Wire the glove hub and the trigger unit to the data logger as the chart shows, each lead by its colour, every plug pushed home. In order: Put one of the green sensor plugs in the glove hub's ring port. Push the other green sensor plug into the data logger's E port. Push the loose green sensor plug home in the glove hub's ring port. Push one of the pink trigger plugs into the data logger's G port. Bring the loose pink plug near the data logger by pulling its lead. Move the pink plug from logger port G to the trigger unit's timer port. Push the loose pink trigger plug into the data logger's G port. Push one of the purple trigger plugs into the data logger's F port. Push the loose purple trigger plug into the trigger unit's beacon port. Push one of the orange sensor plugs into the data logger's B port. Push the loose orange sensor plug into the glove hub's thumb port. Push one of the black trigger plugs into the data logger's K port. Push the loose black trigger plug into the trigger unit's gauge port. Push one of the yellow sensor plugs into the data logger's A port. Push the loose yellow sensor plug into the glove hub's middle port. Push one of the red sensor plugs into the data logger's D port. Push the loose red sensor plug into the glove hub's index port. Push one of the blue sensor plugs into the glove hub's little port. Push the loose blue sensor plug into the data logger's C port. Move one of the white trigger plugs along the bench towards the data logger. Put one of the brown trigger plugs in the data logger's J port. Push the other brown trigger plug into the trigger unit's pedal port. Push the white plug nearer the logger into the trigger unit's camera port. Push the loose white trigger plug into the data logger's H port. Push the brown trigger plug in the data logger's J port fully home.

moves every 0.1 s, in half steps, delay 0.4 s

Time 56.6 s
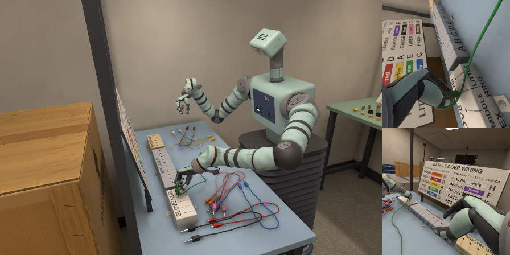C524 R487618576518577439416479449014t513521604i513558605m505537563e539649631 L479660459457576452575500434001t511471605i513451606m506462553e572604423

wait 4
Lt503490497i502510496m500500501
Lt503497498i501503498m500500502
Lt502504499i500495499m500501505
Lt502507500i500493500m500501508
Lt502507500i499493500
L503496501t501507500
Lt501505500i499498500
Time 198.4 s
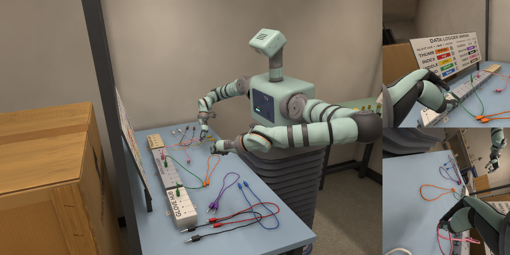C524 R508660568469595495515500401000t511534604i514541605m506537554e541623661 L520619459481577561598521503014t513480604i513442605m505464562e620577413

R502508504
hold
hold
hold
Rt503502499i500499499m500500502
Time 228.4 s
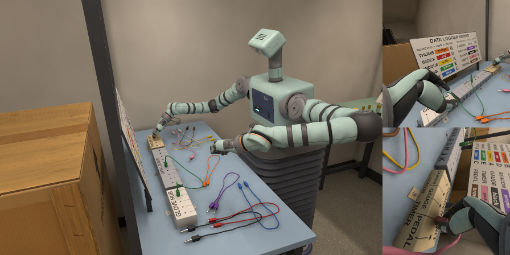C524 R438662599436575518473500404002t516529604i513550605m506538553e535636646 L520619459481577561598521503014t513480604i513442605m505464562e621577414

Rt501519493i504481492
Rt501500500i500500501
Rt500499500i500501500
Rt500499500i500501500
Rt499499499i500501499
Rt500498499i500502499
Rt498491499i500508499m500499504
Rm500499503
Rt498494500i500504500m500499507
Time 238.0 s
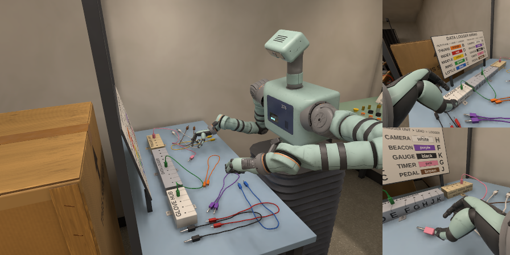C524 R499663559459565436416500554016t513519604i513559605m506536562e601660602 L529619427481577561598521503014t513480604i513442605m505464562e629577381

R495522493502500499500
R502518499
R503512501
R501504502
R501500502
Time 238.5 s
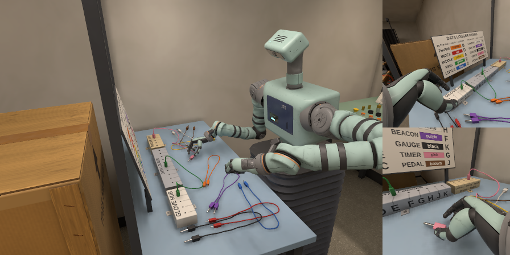C524 R494671551461570440416500554016t513519604i513559605m506536562e596664595 L529619427481577561598521503014t513480604i513442605m505464562e629577381

hold
hold
hold
Rt500504500i500496500
hold
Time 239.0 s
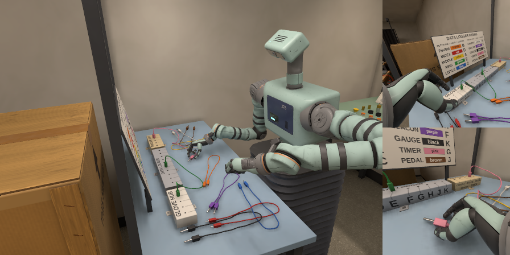C524 R494674551461570440416500554016t513519604i513559605m506536562e597664595 L529619427481577561598521503014t513480604i513442605m505464562e629577381

Ri500496500
Rt500503500i500496500
Rt500503500i500496500
Ri500496500
Rt499503500i500495500
Rt500503500i501495500
Rt500503499i501495498
Rt501512496i502487495m500500498
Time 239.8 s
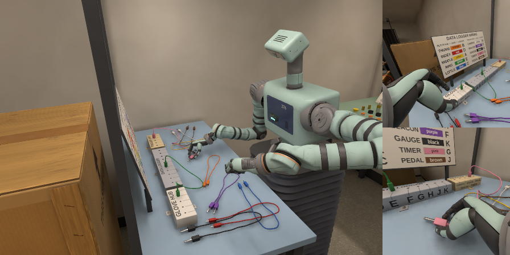C524 R494674551461570440416500554008t513524604i513553605m506536562e597664595 L529619427481577561598521503014t513480604i513442605m505464562e629577381

Rt502521492i503480490m500500497
Rt503523491i504480490
R501492502i503479490m500500497
R501484502m500500497
R501472502
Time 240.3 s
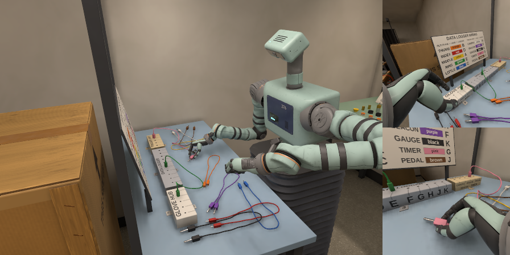C524 R494674551461570440416500554004t513526604i513549605m506536561e597664595 L529619427481577561598521503014t513480604i513442605m505464562e629577381

R503458501m500500497e483500505
R499452498503494497500e466498512
R492450497510486494500e445494518
R487454495518474491500m500500498
R481458491527462487500
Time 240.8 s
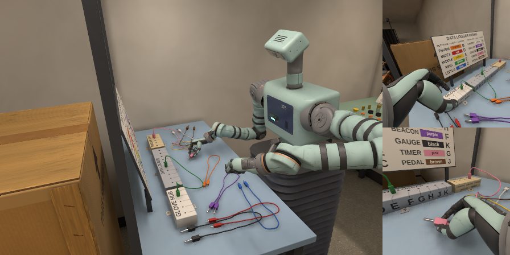C524 R494670551461570440416500554003t513527603i514549605m506536557e595664595 L529619427481577561598521503014t513480604i513442605m505464562e629577381

R477460486534454488500
R477460486537452489500t503521492m500501499
R477462486538452493500
R478466483540450497500
R478472483539450499500
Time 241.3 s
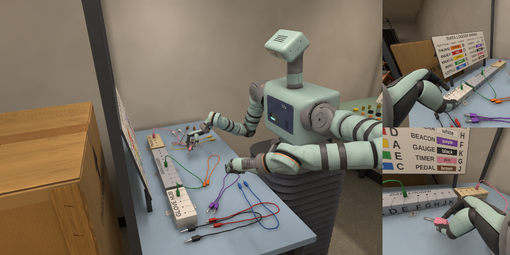C524 R491658549481582446405500532003t513527603i514549605m506537554e572658604 L529619427481577561598521503014t513480604i513442605m505464562e629577381

R479478485538452504500
R481484484536452509500
R481486484535452512500e455472486
R481488484534454514500e462478481
R482488483533454517500e468482485
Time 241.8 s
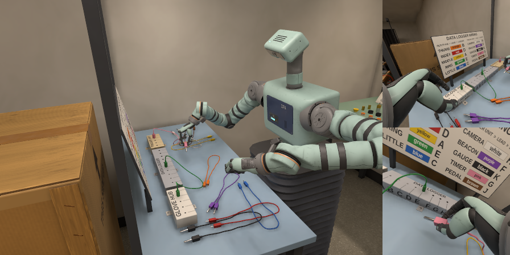C524 R485651545503598478401500485003t514527604i514549605m506537553e547644608 L529619427481577561598521503014t513480604i513442605m505464562e630577381

R482488483531452522500
R483490485530452525500
R486490486528452525500
R486490486525452529500
R482492488519454531500
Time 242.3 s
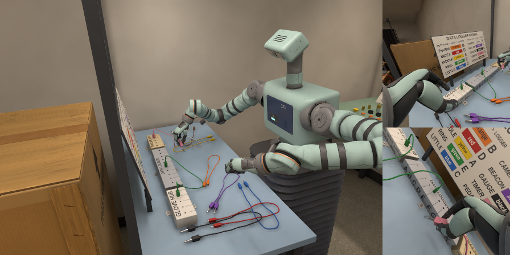C524 R479648542492599512418500443003t514527604i514549605m506537553e537638605 L529619427481577561598521503014t513480604i513442605m505464562e630577382

R476496488517456530500
R465502488513462527500
R453508485509470522500
R448512485505478517500
R453516487503486512500
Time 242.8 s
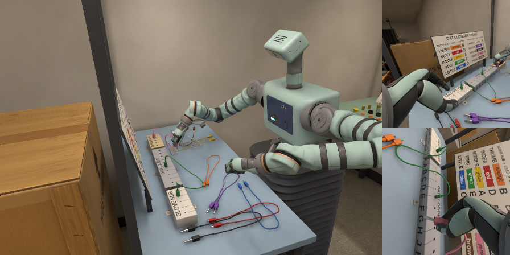C524 R472646538457587524452500412003t515527604i514549605m506537553e536636606 L529619427481577561598521503014t513480604i513442605m505464562e630577382

R466514490501492508500
R482510494
R496506500
R501500502
hold
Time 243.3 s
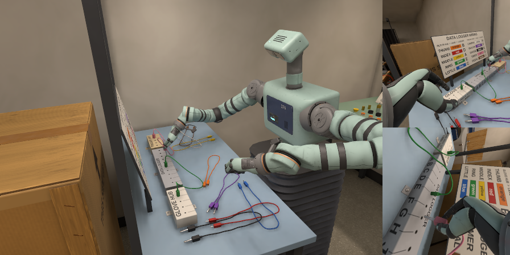C524 R459650534439577518473501404003t515527604i514549605m506537553e534636602 L529619427481577561598521503014t513480604i513442605m505464562e630577382

hold
hold
hold
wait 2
R503500501502500504500t500521492m500500499
R505504502503500507500
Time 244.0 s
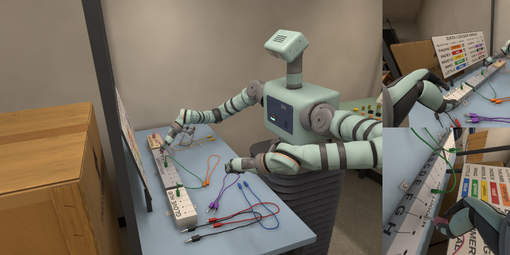C524 R457651533438576517473500404003t515527604i514549605m506537553e534636602 L529619427481577561598521503014t513480604i513442605m505464562e630577382

R505508502505500511500
R503510503505500513500
R501508502
R498506501502500504500
R497504499
R497506499
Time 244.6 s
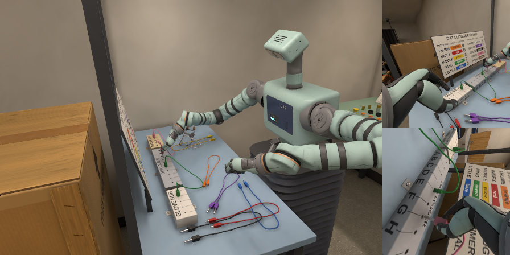C524 R458653533432571520473501404003t514527604i514549605m506537553e536639602 L529619427481577561598521503014t513480604i513442605m505464562e630577382

R500506500
R503504501
R503502503
hold
hold
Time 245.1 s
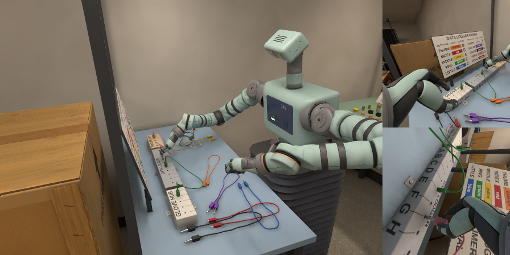C524 R457655533431570520473502404003t514527604i514549605m506537553e537640601 L529619427481577561598521503014t513480604i513442605m505464562e630577382

hold
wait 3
R503502501t502529485i506471483
R504506500t502531484i506469481
R503510503t503533483i507468480
R502516504t503532483i507467480
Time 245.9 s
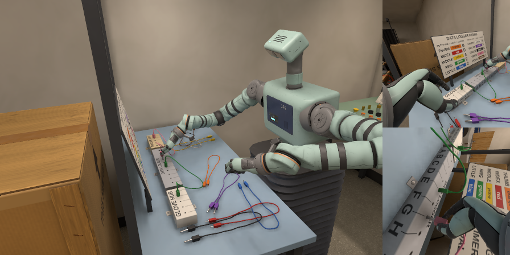C524 R457656533431570520473502404003t514528604i514549605m506537553e537640602 L529619427481577561598521503014t513480604i513442605m505464562e630577382

R502520506
R500520506
R500520504
R500524504
R498526505e510512494
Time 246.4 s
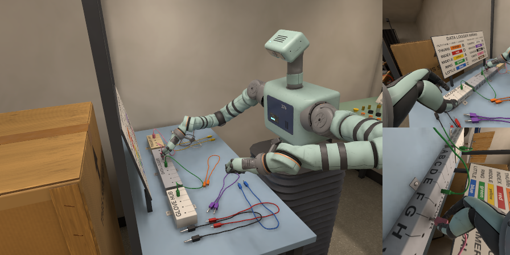C524 R458659533431569520473501404002t513528603i513549605m506537552e539641602 L529619427481577561598521503014t513480604i513442605m505464562e630577382

R496524506
R498516505
hold
hold
hold
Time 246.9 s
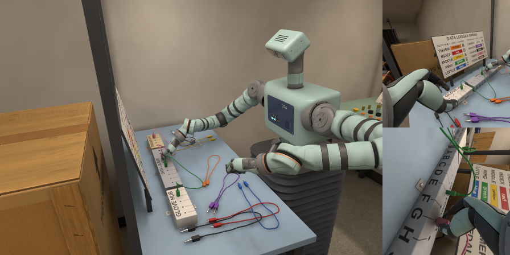C524 R458662533431569520473501404002t510529603i513550605m506537552e540643601 L530619427481577561598521503014t513480604i513442605m505464562e629577381

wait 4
R497508503
R497504503
R499498503
R501492502
R501490502
R503488501
hold
hold
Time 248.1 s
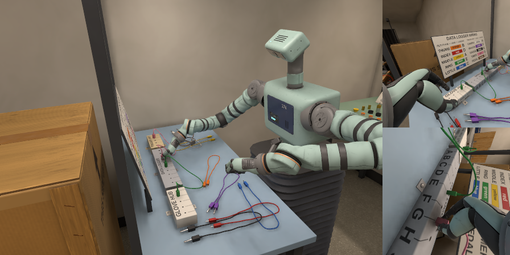C524 R458662533431570520473501404002t511528603i513549605m506537552e540643601 L529619427481577561598521503014t513480604i513442605m505464562e629577381

hold
hold
hold
hold
hold
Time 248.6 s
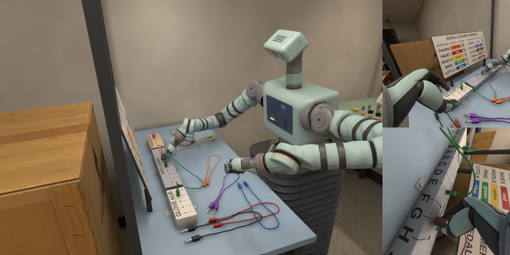C524 R458662533431570520473502404002t513528604i514549605m506537552e540643601 L529619427481577561598521503014t513480604i513442605m505464562e630577382

Rt500518493i503482492
Rt499500500i500499500
Rt500499500i500501500
Rt500499500i500501500
Rt500499499i500502499
Rt500498500i500502500
Rt500493500i500508500m500499504
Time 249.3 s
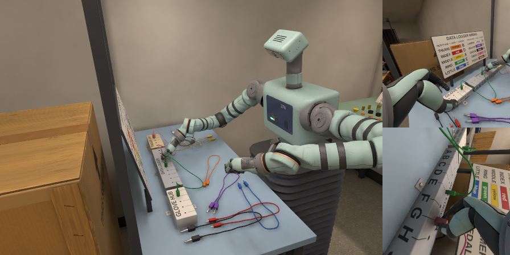C524 R458661533431570520473501404005t514526604i513551606m506537552e540642601 L529619427481577561598521503014t513480604i513442605m505464562e630577382

Rm500499503
R501498502t499495501m500500505
Ri499502500m500500505
Rm499500505
Rt500501500m499500505
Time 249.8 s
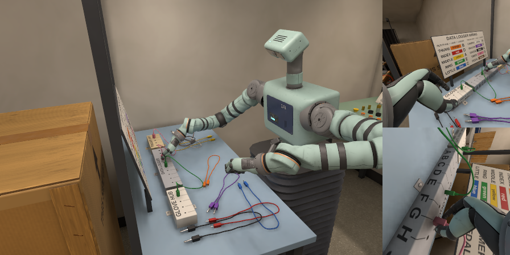C524 R458661533431570520473502404013t513521604i513557606m506537555e540642601 L529619427481577561598521503014t513480604i513442605m505464562e630577382

Rt500501500m500500502
R503496501m500500502
R508486499
R520474496
R530460494
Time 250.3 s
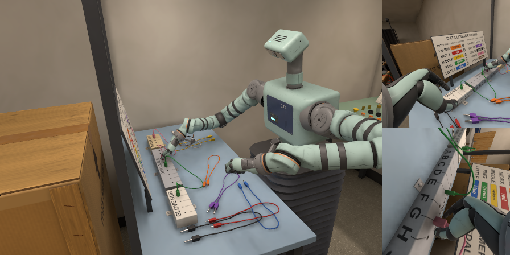C524 R458661533431570520473502404016t513519605i513560606m505536561e540642601 L529619427481577561598521503014t513480604i513442605m505464562e630577382

R537450491
R536452492
R526466494
R516480496
R506490500
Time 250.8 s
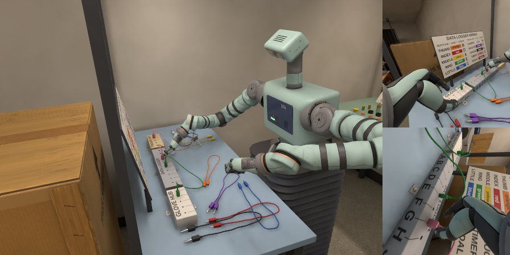C524 R464653531431569520473502404016t513519605i512560606m505536562e540642602 L529619427481577561598521503014t513480604i513442605m505464562e630577382

hold
hold
R507492491498500496500t500503500i500496500
R515488474497502493500t500506500i500494500
R525484451495504487500i500494500
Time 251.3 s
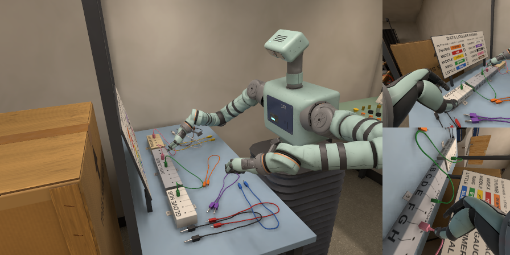C524 R467648530431570520473502404016t513519605i512560606m505536562e539641602 L529619427481577561598521503014t513480604i513442605m505464562e630577381

R535478432494504481500t500505500i501494500
R544474413492506475500t500505500i501494500
R548472402490508470500t500505500i501494500
R551474399489508468500t500505500i501494500e473496392
R551480399488508466500t500505500i501494500
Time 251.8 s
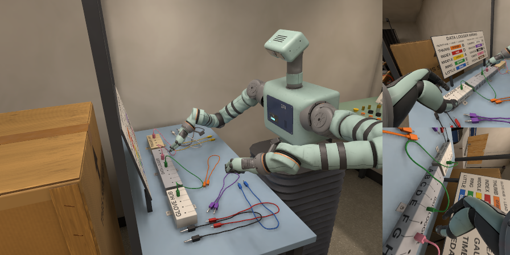C524 R473646520439577519471501404007t513525605i513554606m505536562e534641593 L529619427481577561598521503014t513480604i513442605m505464562e630577382

R552488396485508463500t500505500i501494500
R551492399483510464500t500505500i500495499
R549496404483510464500
R546502407484508466500t501511496i502489496m500500499e493476442
R543512415483508470500t500506498i500496499m500500497e481466469
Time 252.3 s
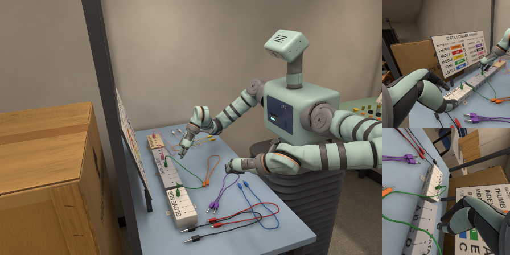C524 R487641491468594514464501407000t513532605i514546606m505536562e527640565 L529619427481577561598521503014t513480604i513442605m505464562e630577382

R539524426486506476500t500504498i500498499e481466484
R532536437488504481500t500504499e488474486
R529544445489504485500t501506498i501496498m500500499e494484485
R528548447490504487500m500500499e495488483
R528548447490504487500m500500498e500488478
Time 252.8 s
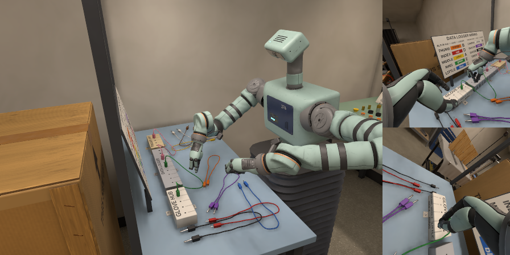C524 R500645465498600502456501410000t513534605i514542605m505536560e525632550 L529619427481577561598521503014t513480604i513442605m505464562e630577382

R524544453491502489500e509498475
R519536462492502490500t500504499
R515526474493502494500
R509514485495502498500i500496499
R504504494
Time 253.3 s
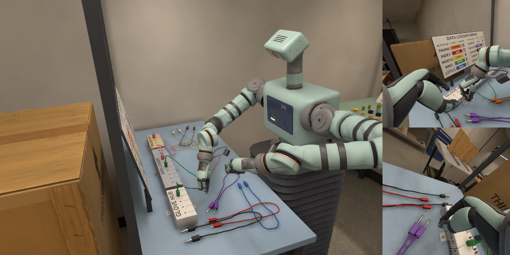C524 R509658449512599495453501412000t513535604i515543605m505536558e524629544 L529619427481577561598521503014t513480604i513442605m505464562e630577382

hold
hold
Rt501504498
R502498504
hold
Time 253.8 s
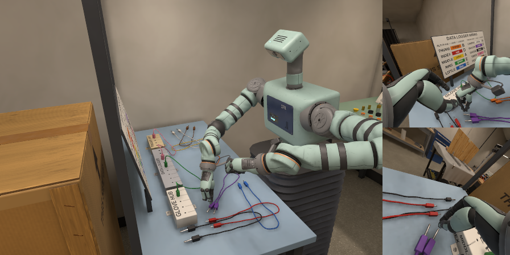C524 R511662444515599492452500412000t512535604i514543606m505536558e527630541 L529619427481577561598521503014t513480604i513442605m505464562e630577382

hold
Rt500503499
hold
R501500502
R501508502i501497499
R502520504
R502532504
R502536504
R501534502
R504526500500498500500
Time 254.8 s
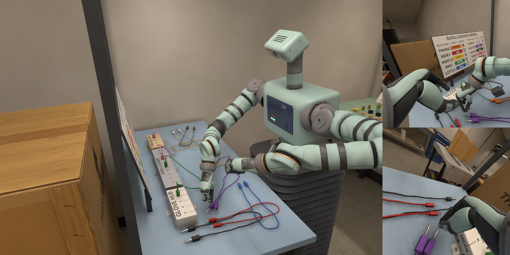C524 R511664444515599492452500412000t512534604i515543605m505536558e528632541 L529619427481577561598521503014t513480604i513442605m505464562e630577382

R509516501500496500500
R515508500500490500500
R524502501500484500500
R529498503500476500500
R533496506498468501500
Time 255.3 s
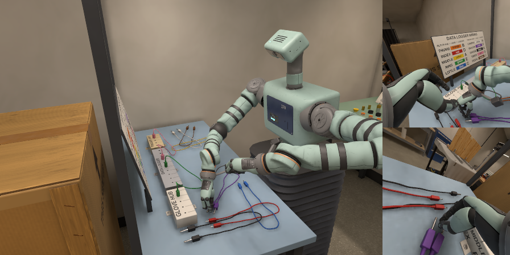C524 R511674444515599492453500412000t512534604i515543605m505536558e530635541 L529619427481577561598521503014t513480604i513442605m505464562e630577382

R534496510497464499500t502516493i503484492
R533496512499462498500t504529485i505472483m500501499
R531496513502462499500t506534479i508467477m500500498
R531494513500462500500t507534479m500500497
R528486510500468500500t510527483
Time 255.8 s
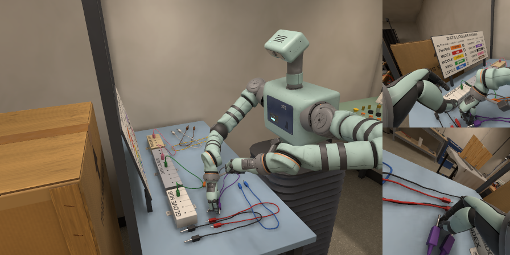C524 R518675444516599495474500404000t512534604i515543605m505536558e530635542 L529619427481577561598521503014t513480604i513442605m505464562e630577382

R521474509500476500500t508518488i503489491m500500498
R514462507499486498500t508516491i501496498m500500499
R506450504
R501452502t506510495i500498499
R501464502t504503499i500502501m500499499
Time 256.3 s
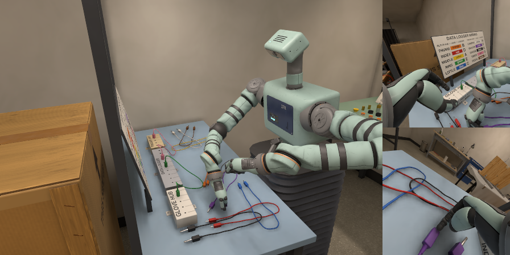C524 R526673447516599501507500400000t509551596i519518591m505539555e529633542 L529619427481577561598521503014t513480604i513442605m505464562e630577382

R502478504t503497502i499506504m500500498
Rt502495502i499510506m500501498
Rt502491504i499514508
Rt502488505i499515507m500498499
Rt502489504i500512505m501496501
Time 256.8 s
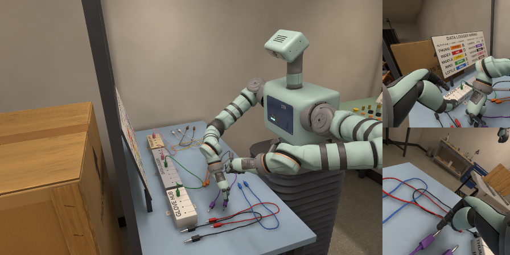C524 R527663448517599501511500401000t510551597i518522595m505541555e526629542 L529619427481577561598521503014t513480604i513442605m505464562e630577382

R503496501i500509504m501496502
Ri501506502m500497502
Ri501505502m500498502
Ri501505502m500499501 B499503500
B495511500
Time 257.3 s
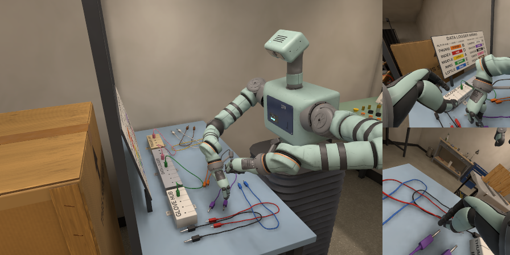C524 R527662448517598502511500401000t508542601i516535602m505539555e526629542 L529619427481577561598521503014t513480604i513442605m505464562e630577382

B490523499
Rt502496501i501504502 B486536499
B482545499
B478551499
B477554499
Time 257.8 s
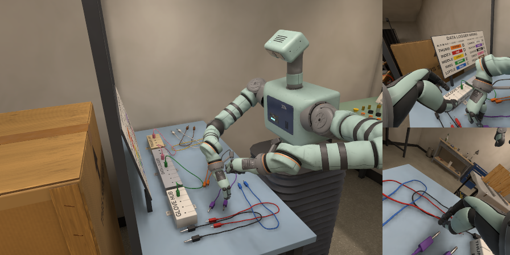C524 R529662446518598501511499401000t508541601i517536603m505537557e529629537 L530619425482578560598521503014t513480604i513442605m505464562e633577377

Rt501497501 B478553499
B480548499
B483540499
R497498508 B488530499
B493518499
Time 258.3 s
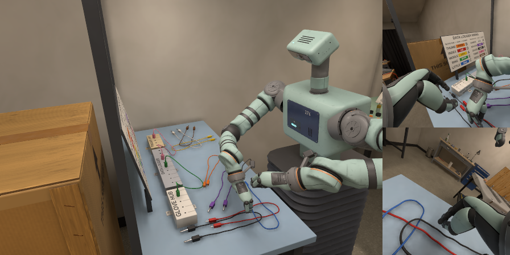C524 R548662422517599502510500401000t508540601i518538604m506537557e548629514 L550619401481577561598521503014t513480604i513442605m505464562e652577354

hold
hold
hold
hold
hold
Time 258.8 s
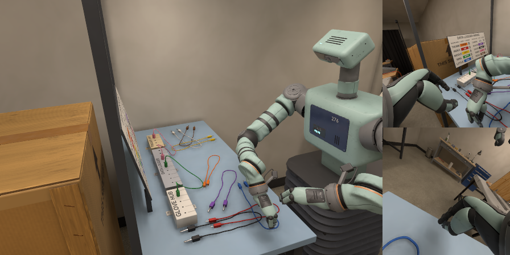C524 R559662408517599502510500401000t508539601i518538604m506537557e558629504 L561619387482577561598521502014t513480604i513442605m505464562e660577342

hold
hold
hold
hold
hold
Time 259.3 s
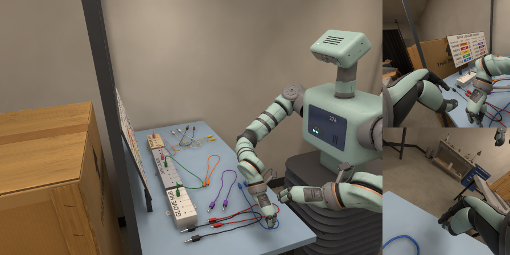C524 R559662409517598501510500401000t508539601i518538604m506537557e558629503 L560619388482577561598521502014t513480604i513442605m505464562e660577342

R497492510499508498500t501497501i501503501m500500501
R491486519500518496500t501491502i500509503m500500502
R479478533500532489500t501482502i500518503m500500504
R469470545498546486500t501480502i499523503m500500505
R461464557497556482500t501485501i498517501
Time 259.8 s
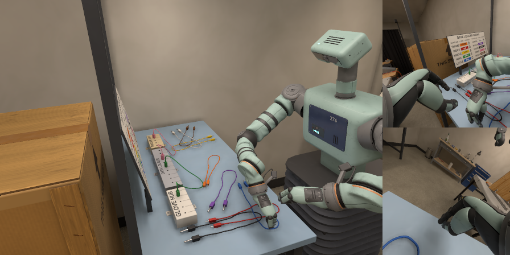C524 R559662409518598501509499400000t508539601i518538604m506537557e557629504 L560619388482577561598521502014t513480604i513442605m505464562e660577342

R459464562494562481500t501492501i498511500
R461470562492564482500t502498501i498507499
R463474558491564482500i498506499
R466484553489564483500i498505498e518528555
R469494550487564484500t501501500i498504498
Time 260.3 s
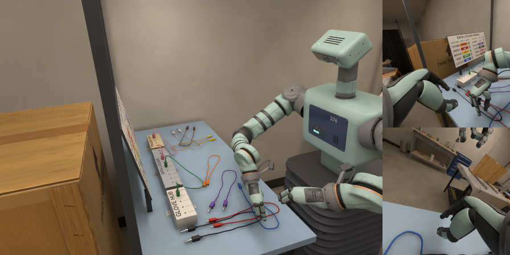C524 R551655420528595490468499405015t509519603i517556608m505536562e554631521 L560619388482577561598521502014t513480604i513442605m505464562e660577342

R470498549484564487500i499500497
R472500548483564490500
R472500548484566492500t501501501i499499499
R472502548482566494500
R472508548481564497500
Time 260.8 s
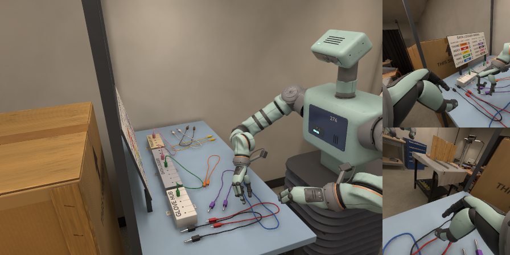C524 R540651434528588461419500442018t511518604i514561607m505537562e559638537 L560619388482577561598521502014t513480604i513442605m505464562e660577342

R471514551480564499500t501500500
R468524554482564503500
R467532557483560505500
R468538554485556506500e556534499
R470536549488550507500e543524495
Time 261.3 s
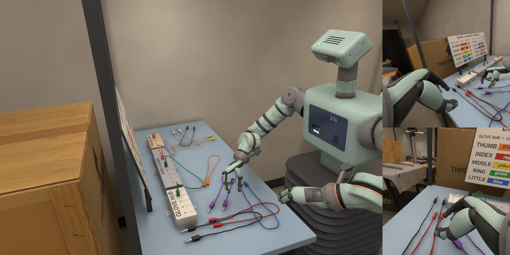C524 R531652447500577436400500500016t512519605i513560605m506537562e573651541 L560619388482577561598521502014t513480604i513442605m505464562e660577342

R478528535492536506500
R487518521495522504500
R496508510
R500502504
hold
